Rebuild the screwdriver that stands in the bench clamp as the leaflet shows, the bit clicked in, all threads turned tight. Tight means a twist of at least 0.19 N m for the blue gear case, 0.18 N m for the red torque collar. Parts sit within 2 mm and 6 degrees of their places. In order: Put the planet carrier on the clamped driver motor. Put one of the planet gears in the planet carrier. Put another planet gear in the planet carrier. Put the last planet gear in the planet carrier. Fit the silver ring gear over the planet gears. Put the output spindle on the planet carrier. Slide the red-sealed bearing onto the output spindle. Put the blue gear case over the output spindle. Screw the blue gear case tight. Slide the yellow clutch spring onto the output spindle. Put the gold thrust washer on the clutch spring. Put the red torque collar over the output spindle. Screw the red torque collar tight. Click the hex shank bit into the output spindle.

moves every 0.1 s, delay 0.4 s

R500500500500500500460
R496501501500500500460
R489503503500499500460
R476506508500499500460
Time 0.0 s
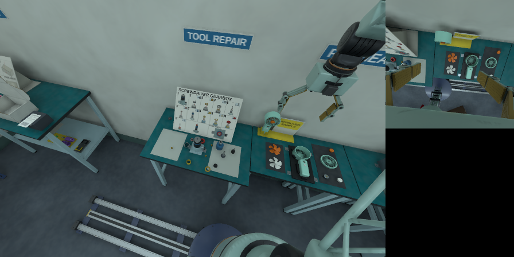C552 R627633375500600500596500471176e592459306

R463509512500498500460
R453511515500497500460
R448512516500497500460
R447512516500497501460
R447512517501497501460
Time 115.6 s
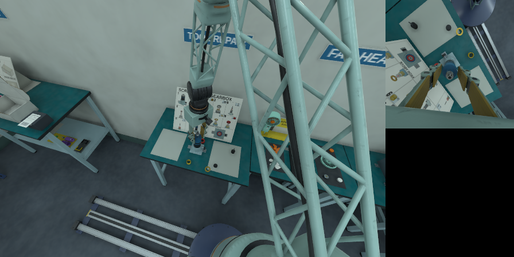C552 R505680375500600500416500446057e517484340

R500468500
R500461500
R500457500
R500458498500499500486
R497468495499496500500
R495480491499492500500
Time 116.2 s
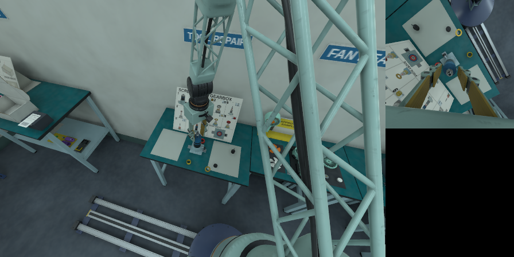C552 R505673375500600500415500447057e518479335

R492495486499488500500
R490507481499484500500
R488513478499482500500
R487515477500481500500
R488515478500481500500
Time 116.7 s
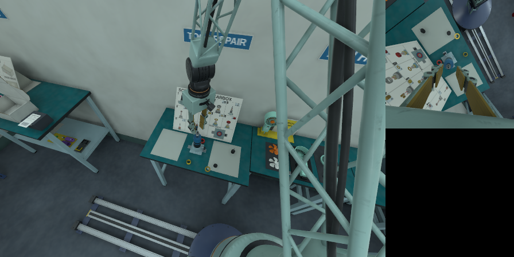C552 R504655373500600501420500440043e522466320

R488516477499481500500
R488516478499481500500
R488517477499482501500
R489519480500484501500
R492524484499487501500
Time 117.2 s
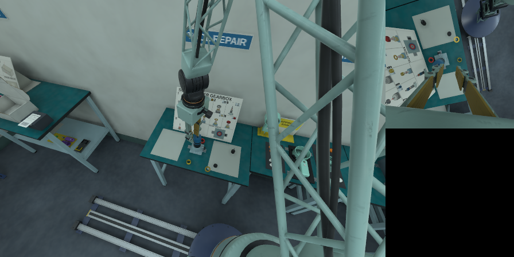C552 R498661362501600501444501417043e514468320

R494531489499491500500
R497537494499495500500
R498542497
R500543499500499501500
R500543500
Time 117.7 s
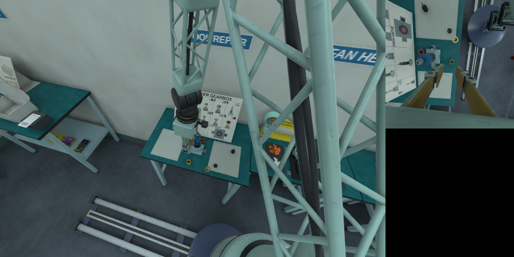C552 R493672352500600500469500405043e505475325

R500541500
R500532500
R500521500
R501509499
R500503500
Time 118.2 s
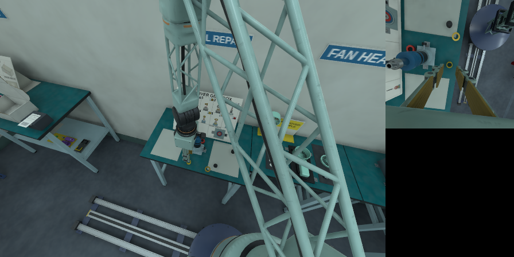C552 R492694351500600499473499404043e497494342

hold
hold
R500504500
R500509500
R500514500
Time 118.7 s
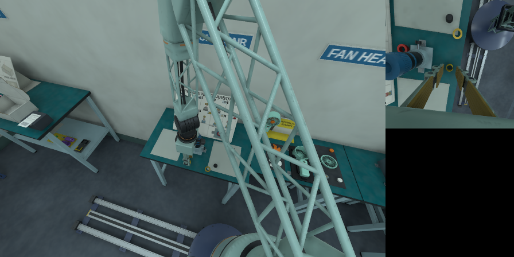C552 R492702351500600500473500404043e495499345

R500516500
R500513500
R500508500
R500503500
hold
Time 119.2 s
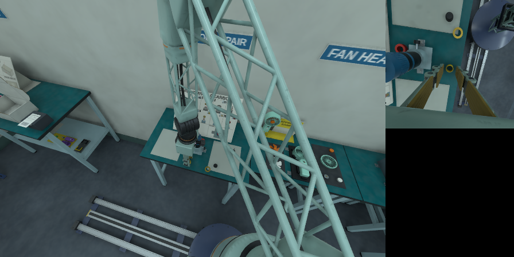C552 R492705351500600500473500404043e494502347

hold
R500500500500500500471
hold
hold
hold
hold
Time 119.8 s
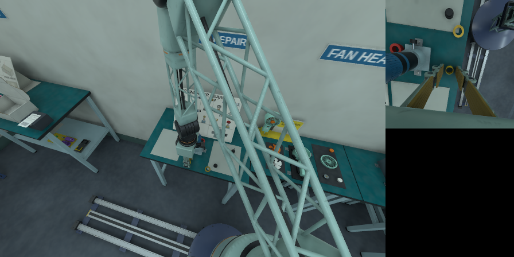C552 R492709351500600500473500404043e493506350

hold
hold
hold
R500491500
R500480500
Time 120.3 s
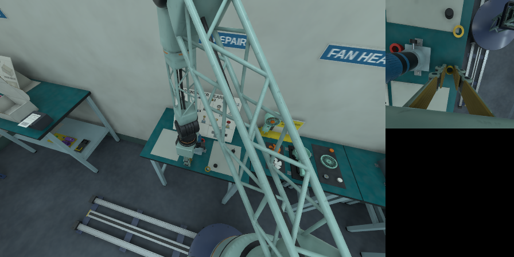C552 R492709351500600500473500404025e493506350

R500466500
R500459500
R500454500
R500454500
R501455500
R501456502499499500500
R503462506499495500500
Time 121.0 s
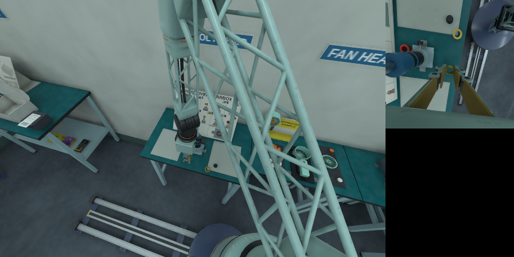C552 R492694351500600501473500404025e498490339

R505469510499491499500
R507478514500486499500
R509483517500483499500
R510486519500482500500
R510486520500481500500
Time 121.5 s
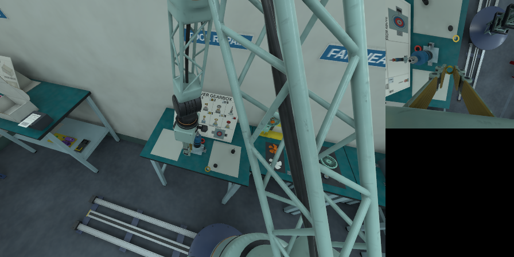C552 R493673352499600500477500403025e507473324

R510486519500481500500
R511486520501481499500
R511487519500481499500
R510486519501481499500
R510487519501481500500
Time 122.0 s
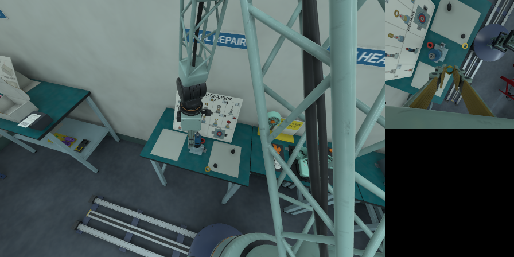C552 R498664361499600500508500400025e515469322

R509488518501482500500
R509494516500484499500
R507500512500488499500
R504509508501492499500
R502516504501496500500
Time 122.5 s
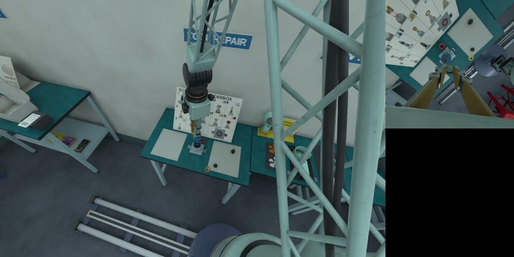C552 R502657370500600500538500408025e520467321

R500516501
R500512500
hold
R500502500
hold
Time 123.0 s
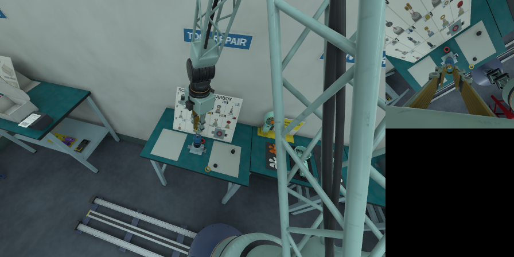C552 R505659375500600500556500417025e522469325

hold
R501502500
R501503500
R500506500
R500508500
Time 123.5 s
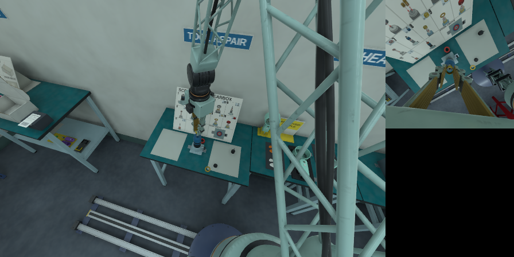C552 R505662375500600500555500417025e521471327

R500508500
R500506500
R500503500
hold
hold
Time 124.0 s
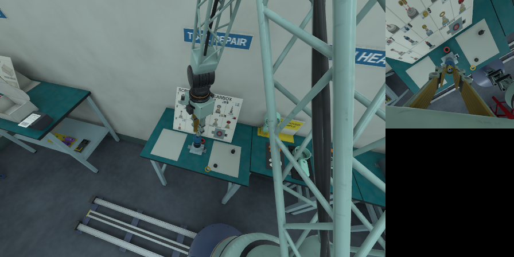C552 R506664375500600500555500417025e521472328

hold
R500505500
R500511500
R500516501
R500516500
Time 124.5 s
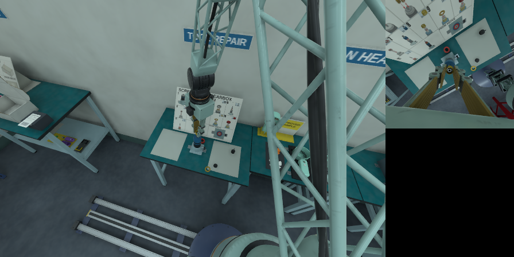C552 R506666375500600500555500417025e520473330

R500512500
R500508500
hold
hold
R500501500500500500512
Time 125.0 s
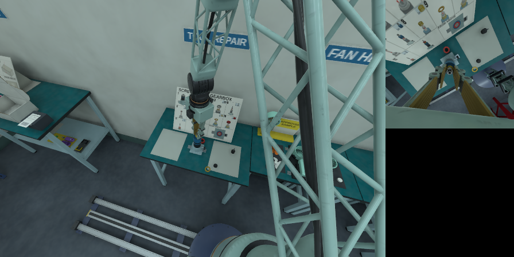C552 R506673375500600500555500417025e519478334

hold
hold
hold
hold
hold
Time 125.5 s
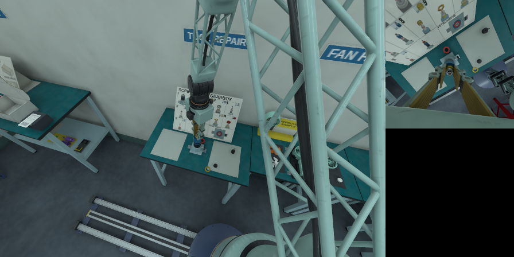C552 R506673375500600500555500417032e519479335

R500490500
R500479500
R500465499
R500461498500500500512
R503466492
R506480484
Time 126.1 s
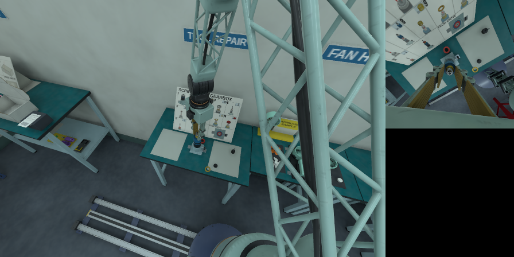C552 R506670375500600500555500417038e520476332

R510501474
R514517463
R516526457
R517529455
R517531455
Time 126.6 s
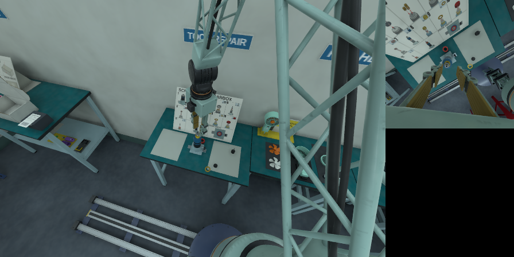C552 R507656371500600501555501417049e523466321

R517533457
R514534464
R510537472
R505541483
R503545491
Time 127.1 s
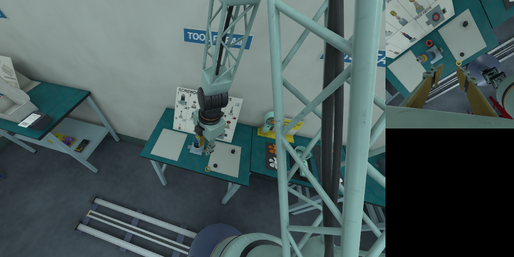C552 R516672347499600501556501417050e523471327

R501546497
R501544500
R500535500
R500523499
R500511500
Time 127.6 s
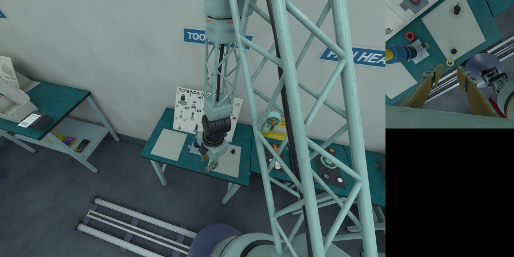C552 R519691339500600500555500417050e518486343

hold
R500500500
hold
hold
hold
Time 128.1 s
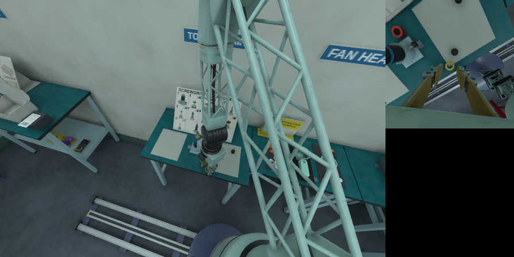C552 R520705339500600500556500417050e514504356

hold
R501500501500499499500
R501499501501498498500
R502498502503496496500
R503497502504495494500
R503498503505496493500
R503499502504496494500
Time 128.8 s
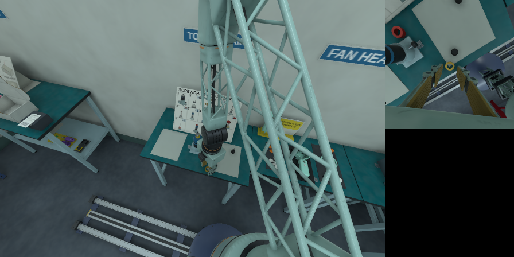C552 R520705339500600500556500417050e514504356

R503501501503497495500
R502502501
R501502501501500498500
R500502500
hold
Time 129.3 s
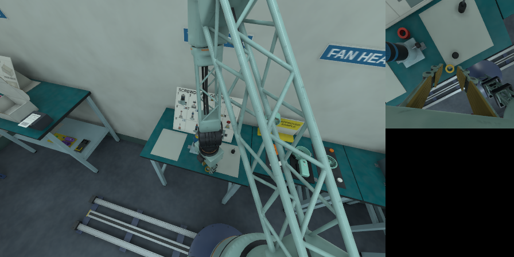C552 R521704340508599507562500422050e506504354

hold
hold
R501502500501503500500
R501504501501506501500
R501508501501506501500
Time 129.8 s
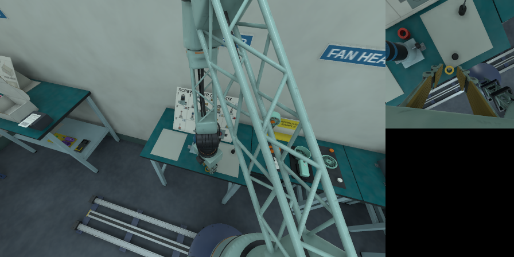C552 R521705340511599508562500422050e505505354

R501510501500505500500
R501509500
R501506500
R501503500
hold
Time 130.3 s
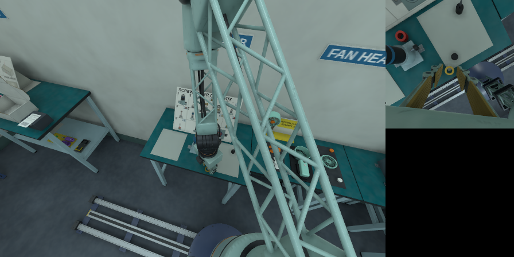C552 R522706340510599508558501418050e504507356

hold
R500502500501500500490
R500502500501500500490
R500502501501500500490
R499502502501500501487
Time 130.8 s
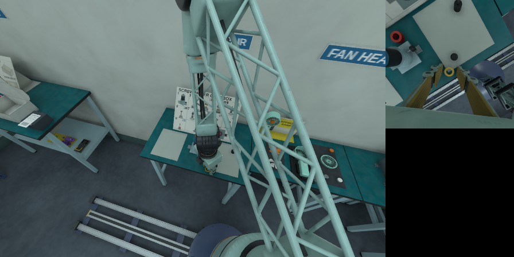C552 R522709341511599508556500417049e504510357

hold
hold
hold
R500501501500500500495
hold
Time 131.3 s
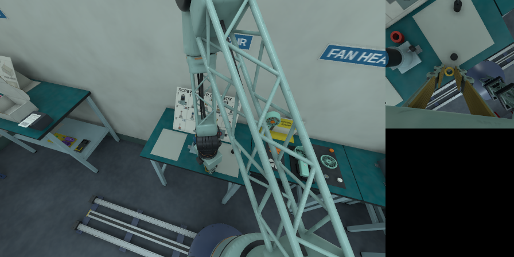C552 R522709341511599508556501417034e504510357

hold
R499498500
R499493500
R497484500500500501500
R495476503500501502500
R491468508499502504500
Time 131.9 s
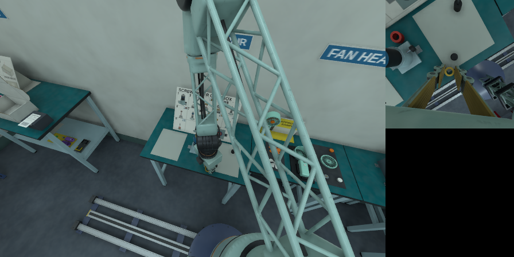C552 R522709341511599508555501417033e504510357

R488462513497503505500
R486457517496503506500
R484455519497502507500
R485458519498501506500
R487463517498501505500
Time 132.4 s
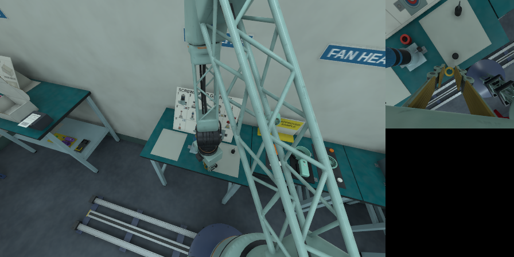C552 R520700342508599509554503416033e507499350

R487464517498500503500
R485459519498499502500
R484455521498498501500
R485458522498497499500
R487465523498497499500
